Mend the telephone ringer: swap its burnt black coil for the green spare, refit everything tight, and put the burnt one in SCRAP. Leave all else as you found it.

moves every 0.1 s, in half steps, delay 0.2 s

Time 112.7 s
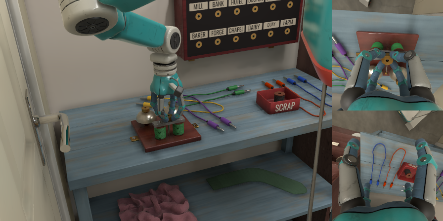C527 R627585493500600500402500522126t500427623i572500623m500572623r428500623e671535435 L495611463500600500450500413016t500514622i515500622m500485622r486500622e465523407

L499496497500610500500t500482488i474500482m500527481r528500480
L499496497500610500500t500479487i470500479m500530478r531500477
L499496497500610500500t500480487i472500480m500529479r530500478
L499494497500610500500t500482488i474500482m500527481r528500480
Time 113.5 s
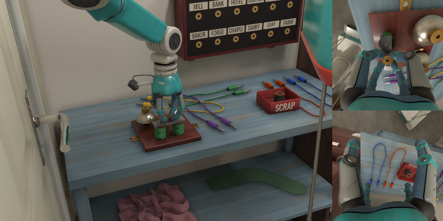C527 R627585493500600500402500522126t500427623i572500623m500572623r428500623e671535435 L495611464500600500419500558016t500514622i515500622m500485622r485500622e463514415

L498494496501610498500i465500471m500536470
L498494496500610500500t500475482i466500473m500534472r536500470
L498494496500592500500t500487493i482500489m500519489r520500488
L498494496500560500500t500501500i499500500m500500501r500500501
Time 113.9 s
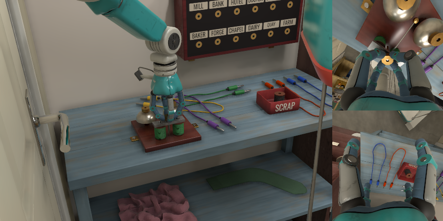C527 R627585493500600500402500522126t500427623i572500623m500572623r428500623e671535435 L495611464500600500488500599016t500514622i515500621m500485622r486500622e464510418

L498494496500530500500t500502500i501500500m500499500r499500500
L498496499500512500500t500502500i502500500m500497500r498500500
Lt500502499i503500499m500497499r498500499
hold
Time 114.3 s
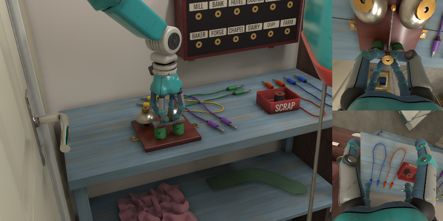C527 R627585493500600500402500522126t500427623i572500623m500572623r428500623e671535435 L495611463500600500536500593020t500517623i516500622m500484623r483500624e464509420

Li502500500m500498500r499500499
L499496497500472500500
L499496497499426502500r499500499
L501496498501398503500t500502501i502500501m500498501r497500501
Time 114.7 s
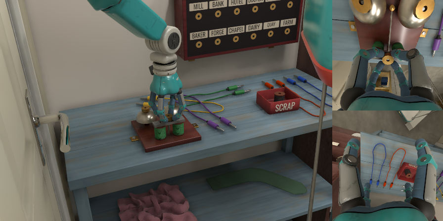C527 R627585493500600500402500522126t500427623i572500623m500572623r428500623e671535435 L495611463500600500535500594024t500519622i519500621m500481622r481500623e464509420

L501496498502392501500r497500501
L500496500500390500500t500501501
L500498500500390500500t500501500r499500500e500522483
L500498500499390502500t500501500i501500500m500499500
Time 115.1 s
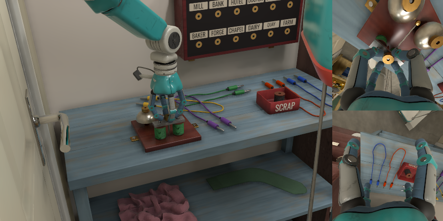C527 R627585493500600500402500522126t500427623i572500623m500572623r428500623e671535435 L495610463500600500471500596027t500520622i520500622m500480623r479500623e463510418

L499498497499390502500i502500501
L501496498502390501500t500501501m500499500r499500500
L501498498502390501500m500499500
L498498499500390500500
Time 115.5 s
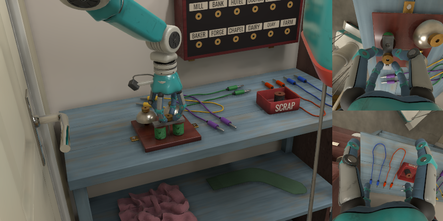C527 R627585493500600500402500522126t500427623i572500623m500572623r428500623e671535435 L495610463500600500405500533029t500521622i521500623m500479623r478500623e463514414

L498498499500390500500
L500498500499390502500
L501498498499390502500
L499496497500390500500
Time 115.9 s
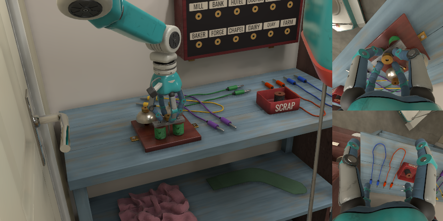C527 R627585493500600500402500522126t500427623i572500623m500572623r428500623e671535435 L495610463500600500413500451030t500522623i522500623m500478623r478500623e463518411

L501496498500392500500
L501498498500392500500
L500498500499390502500
L500498500499390502500
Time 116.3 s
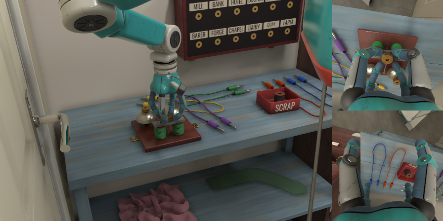C527 R627585493500600500402500522126t500427623i572500623m500572623r428500623e671535435 L495610463500600500477500403030t500522623i522500623m500478623r478500623e464523407

L500498500502390501500
L499498497502390501500e516542472
L501496498499390502500
L500496500499390502500
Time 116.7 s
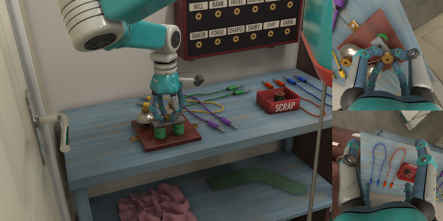C527 R627585493500600500402500522126t500427623i572500623m500572623r428500623e671535435 L495610463500600500557500418030t500522623i522500623m500478623r478500623e467530402

L500498500500390500500
L501498498500390500500
L501498498501392503500
L500498500501392503500
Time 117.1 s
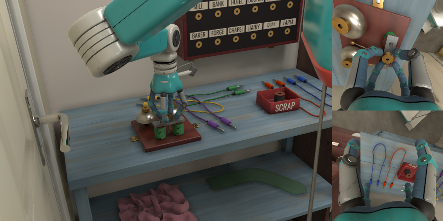C527 R627585493500600500402500522126t500427623i572500623m500572623r428500623e671535435 L495610463500600500599500488030t500522623i522500623m500478623r478500623e471540397

L500498500500390500500t500499500i499500500r501500500
L500498500500410500500t500494500i495500500m500505500r505500500
L500500500499444502500
L500500500500472500500t500494500i494500500r505500500
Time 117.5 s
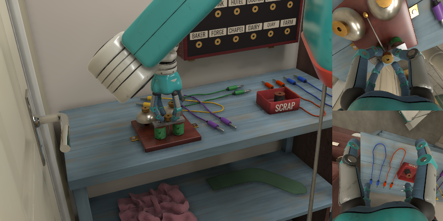C527 R627585493500600500402500522126t500427623i572500623m500572623r428500623e671535435 L495610463500600500577500564030t500521623i522500623m500478623r478500623e479550393

Li494500500m500505500r505500500
Lt500500499i494500500m500501500r505500500
Lt500492496i489500495m500511495r511500495
Lt500480488i474500482m500526483r526500483
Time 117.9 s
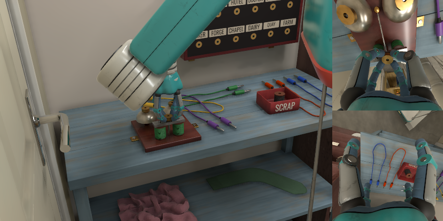C527 R627585493500600500402500522126t500427623i572500623m500572623r428500623e671535435 L495610463500600500563500578022t500517624i517500624m500482624r482500624e483553392

L499500497500528500500t500471480i463500468m500537470r537500469
L499498497500570500500t500471479i462500466m500538468r538500467e469466510
L499496497500596500500i463500468
L499496497500604500500t500473480m500536470r536500469
L499496497501608498500i464500469
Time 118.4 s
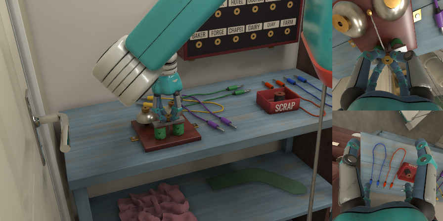C527 R627585493500600500402500522126t500427623i572500623m500572623r428500623e671535435 L495611463500600500580500560016t500514622i514500622m500485622r485500622e480550393

L499496497501608498500
L501498498499462502500
L500498500499418502500
hold
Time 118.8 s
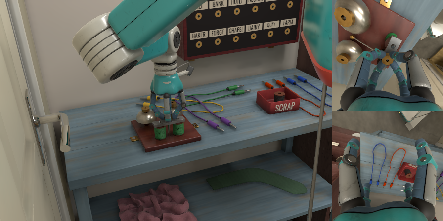C527 R627585493500600500402500522126t500427623i572500623m500572623r428500623e671535435 L495611463500600500599500486015t500514622i514500622m500485622r485500622e472541396

hold
hold
L499498497501514498500i463500467m500537469r537500468
L499498497501530498500t500472479i462500466m500537468r537500467
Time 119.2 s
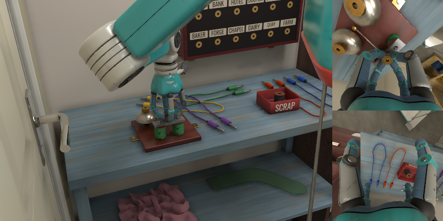C527 R627585493500600500402500522126t500427623i572500623m500572623r428500623e671535435 L495611463500600499598501520016t500514622i514500622m500485622r485500622e476545395

L499498497500538500500
L499496497500542500500
L499496497500544500500
L498498499500544500500
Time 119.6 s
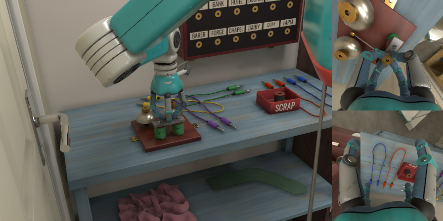C527 R627585493500600500402500522126t500427623i572500623m500572623r428500623e671535435 L495611463500600500600500501015t500514622i514500622m500485622r485500622e474543395

L499498497500492500500
hold
hold
hold
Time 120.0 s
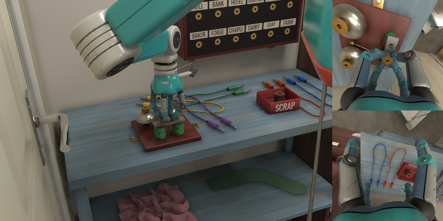C527 R627585493500600500402500522126t500427623i572500623m500572623r428500623e671535435 L495611463500600500599500485015t500514622i514500622m500485622r485500622e473541396

hold
Lt500478485i469500476m500531477r530500477
Lt500492496i488500494m500512494r512500494
Lt500501500i501500500m500499500r499500500
Lt500502500i502500500m500498500r498500500
Lt500503500i502500500m500497500r497500500
L500498500t500503500i503500500m500497500r497500500
Lm500497500r497500500
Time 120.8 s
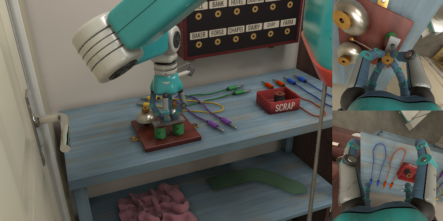C527 R627585493500600500402500522126t500427623i572500623m500572623r428500623e671535435 L495611463500600500599500489020t500516623i517500623m500483622r483500622e473542396

Lm500499500r498500500
Lt500502500i503500500m500499500r498500500
Lt500502500m500499501r498500501
L501494498t500503500m500498501r498500501
L501480498
L501462498t500505500i505500500m500495500r495500500
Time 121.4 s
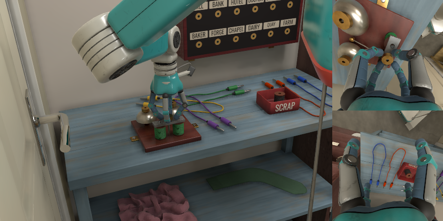C527 R627585493500600500402500522126t500427623i572500623m500572623r428500623e671535435 L495611463500600500599500489027t500520623i521500623m500480623r479500623e473542396

L506444499t500513500i513500500m500487500r487500500
L517434497t500520500i521500500m500479500r479500500
L539434496t500525500i526500500m500474500r474500500
L559440495t500527500i528500500m500471500r471500500
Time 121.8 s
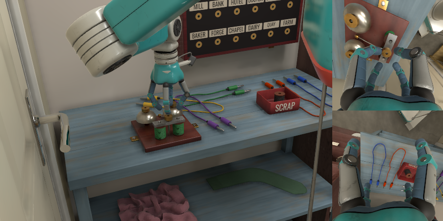C527 R627585493500600500402500522126t500427623i572500623m500572623r428500623e671535435 L496602463500600500599500489043t500529623i528500623m500472623r472500623e471539396

L569450494t500528500i529500500m500471500r471500500
L571458493t500521501i526500500m500474500r474500500
L559468495i517500499m500483499r483500499
L544476496t500508500
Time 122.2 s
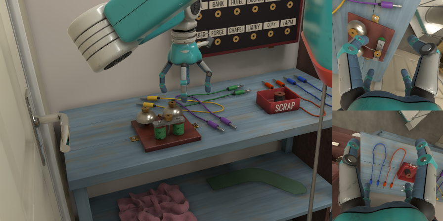C527 R627585493500600500402500522126t500427623i572500623m500572623r428500623e671535435 L510590462500600500599500489108t500562623i560500624m500440624r440500624e471538399

L524486497
hold
L501498498500502500500
hold
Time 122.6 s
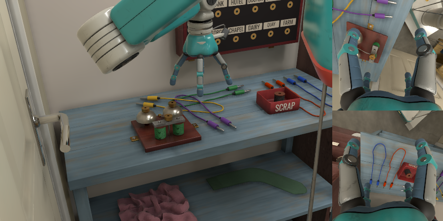C527 R627585493500600500402500522126t500427623i572500623m500572623r428500623e671535435 L518586461500600500599500489126t500573624i572500623m500428623r428500623e473541404

hold
hold
L498498499
hold
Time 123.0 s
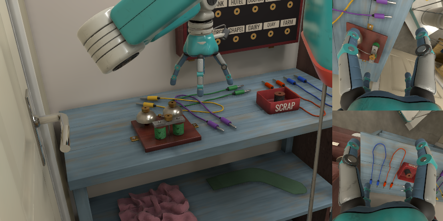C527 R627585493500600500402500522126t500427623i572500623m500572623r428500623e671535435 L518586461500600500599500488126t500573623i573500623m500428623r428500623e473541405

hold
hold
hold
hold
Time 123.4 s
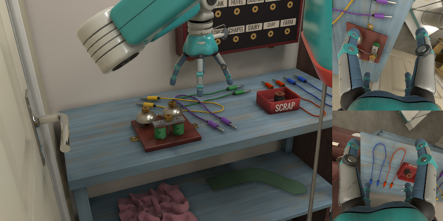C527 R627585493500600500402500522126t500427623i572500623m500572623r428500623e671535435 L518586461500600500599500488126t500573623i573500623m500428623r428500623e473541405

hold
hold
hold
hold
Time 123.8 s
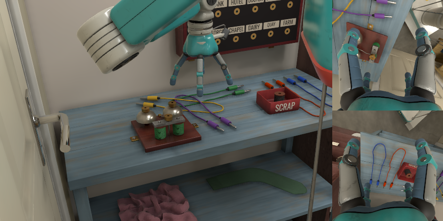C527 R627585493500600500402500522126t500427623i572500623m500572623r428500623e671535435 L518586461500600500599500488126t500573623i573500623m500428623r428500623e473541405

done
